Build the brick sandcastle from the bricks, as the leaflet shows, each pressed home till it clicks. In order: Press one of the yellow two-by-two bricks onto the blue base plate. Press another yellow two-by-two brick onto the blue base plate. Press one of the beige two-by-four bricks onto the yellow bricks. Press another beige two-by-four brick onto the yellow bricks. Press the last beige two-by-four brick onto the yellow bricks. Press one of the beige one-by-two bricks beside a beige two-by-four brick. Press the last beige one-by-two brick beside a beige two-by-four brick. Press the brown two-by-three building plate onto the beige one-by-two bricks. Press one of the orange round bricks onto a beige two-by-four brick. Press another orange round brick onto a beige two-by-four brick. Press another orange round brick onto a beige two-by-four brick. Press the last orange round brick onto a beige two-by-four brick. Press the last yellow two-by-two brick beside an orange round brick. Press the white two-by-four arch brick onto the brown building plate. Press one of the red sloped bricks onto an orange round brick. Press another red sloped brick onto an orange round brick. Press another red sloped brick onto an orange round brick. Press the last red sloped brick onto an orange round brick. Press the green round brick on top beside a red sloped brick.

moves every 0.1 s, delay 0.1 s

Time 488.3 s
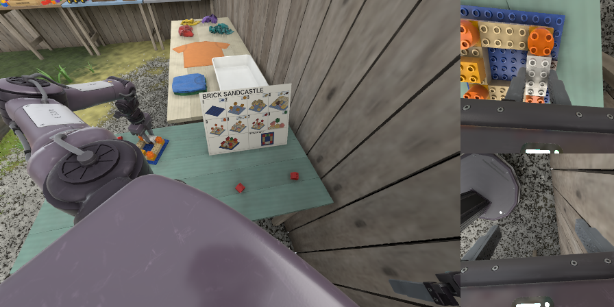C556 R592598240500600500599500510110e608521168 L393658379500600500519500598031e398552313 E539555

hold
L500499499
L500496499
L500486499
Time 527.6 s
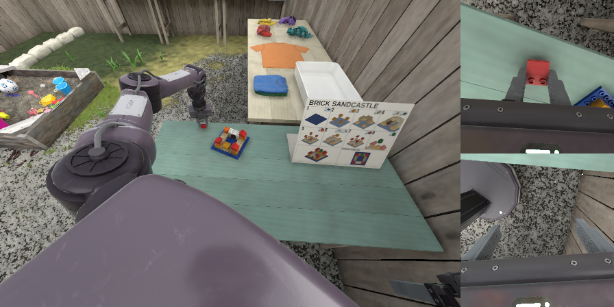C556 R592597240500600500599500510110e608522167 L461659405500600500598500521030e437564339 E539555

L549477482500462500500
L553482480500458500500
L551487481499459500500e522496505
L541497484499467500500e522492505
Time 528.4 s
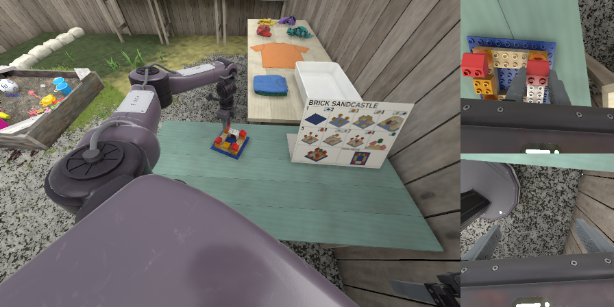C556 R592597240500600500599500510110e607522168 L494650394500600500544500590030e445562342 E539555

hold
L499500499
L499502499
L499504499
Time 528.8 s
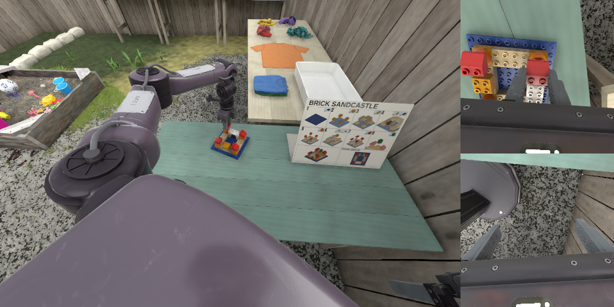C556 R592598240500600500599500510110e608522168 L494650394500600500544500590030e445562342 E539555

L499505499
L499505499
L499505499
L499507499
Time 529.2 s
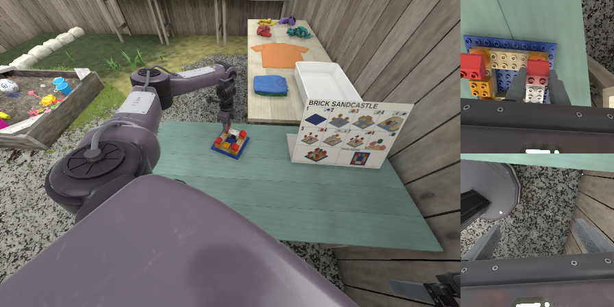C556 R592598240500600500599500510110e608522168 L494652394501600500544500590030e446563342 E539555

L499509499
L499509499
L499505499
L499502499
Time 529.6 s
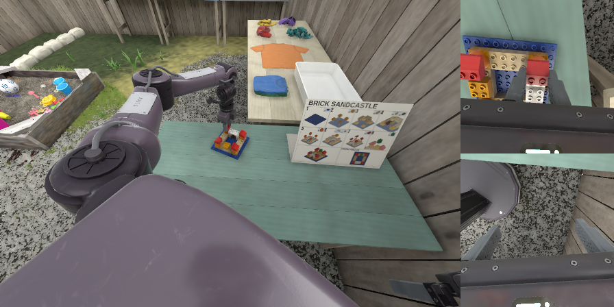C556 R592598240500600500599500510110e608522169 L494653394500600500544500590030e446563343 E539555

L499501499500500500500
hold
hold
L499499499
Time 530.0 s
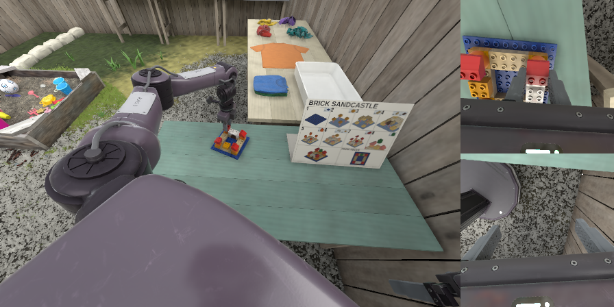C556 R592598240500600500599500510110e608522168 L494653394500600500544500590030e446563342 E539555

hold
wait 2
L500499499500500500515
hold
hold
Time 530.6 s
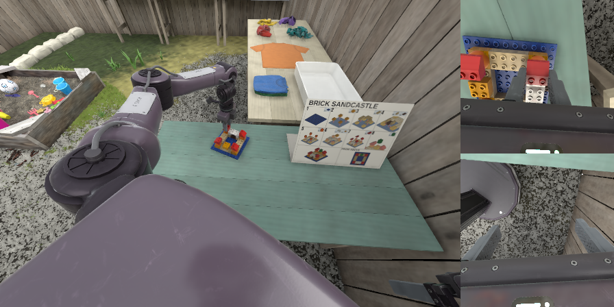C556 R592598240500600500599500510110e608522168 L494653394500600500544500590030e446563342 E539555

hold
hold
hold
L499498498
L499489499
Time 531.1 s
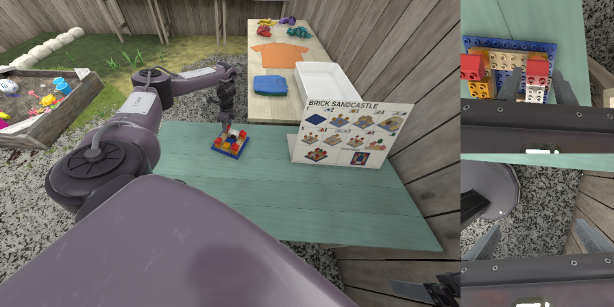C556 R592598240500600500599500510110e608522168 L494653394500600500544500590045e446563342 E539555

L499478498e499487502
L500478487501500500500e490482501
L501485472e481484498
L501493454500501500500e478485497
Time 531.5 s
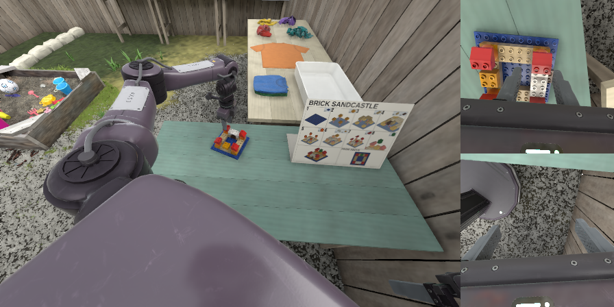C556 R592598240500600500599500510110e608522167 L494645390500600501544499590045e442558342 E539555

L501498439e475489494
L502501431499501500500e476497492
L501503429499502500500e481502493
L502505430e488502495
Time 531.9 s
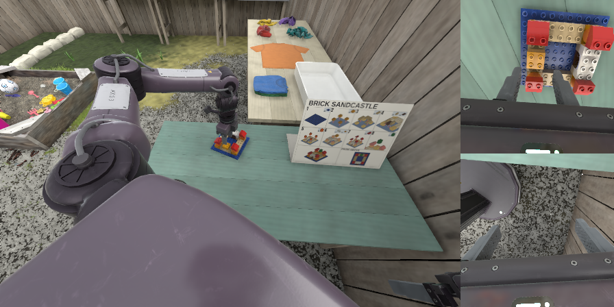C556 R592598240500600500599500510110e608522168 L495645364500600500545500589045e431554339 E539555

L502506430500502500500
L503506430
L503507431499501500500
L502509431499502500500
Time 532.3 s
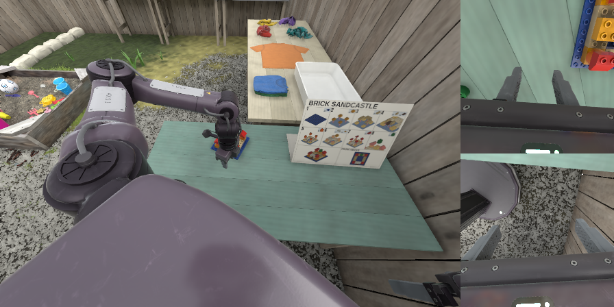C556 R592598240500600500599500510110e608522168 L496648333500600501547499588045e426555337 E539555

L502510431
L502511431500501500500e538511511
L502512432500502500500e551509513
L502514443e551514508
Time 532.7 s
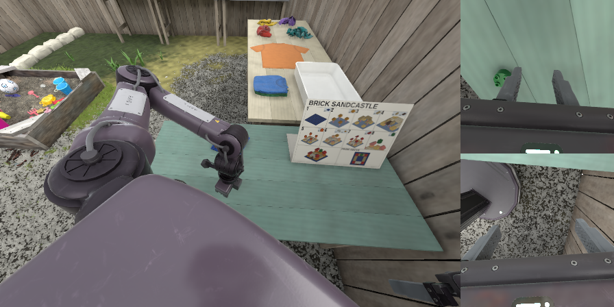C556 R592598240500600500599500510110e608522168 L497652303500600501549499587045e437560341 E539555

L501515457
L499510476499500500500
L499504492
hold
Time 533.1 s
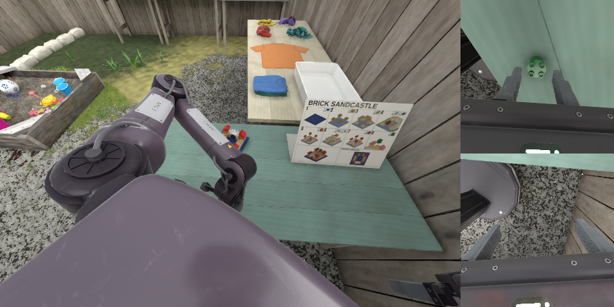C556 R592598240500600500599500510110e607522168 L498658287500600500550500587045e454567343 E539555

hold
hold
hold
hold
L499500501
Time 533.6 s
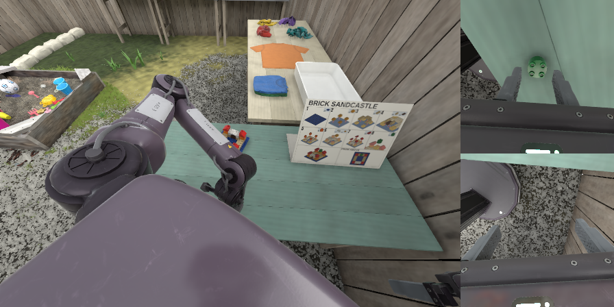C556 R592598240500600500599500510110e608522168 L498658287500600500550500587045e454567342 E539555

hold
hold
L498507500
L498514500
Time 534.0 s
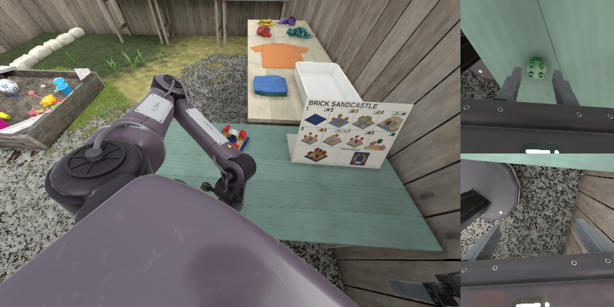C556 R592598240500600500599500510110e608522168 L498658288500600500550500587045e454567342 E539555

L498514499
L499511499
L499506500
hold
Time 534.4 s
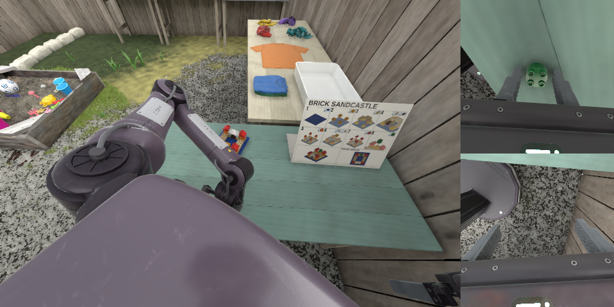C556 R592598240500600500599500510110e608522168 L498664288500600500550500587045e453570342 E539555

hold
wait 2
L500499499500500500460
L499500499500500500460
L499500500500500500460
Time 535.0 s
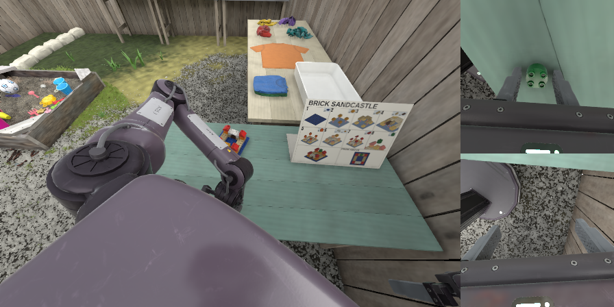C556 R592598240500600500599500510110e608522168 L498664288500600500550500587045e453570342 E539555

hold
L500499500500500500466
hold
L499499499
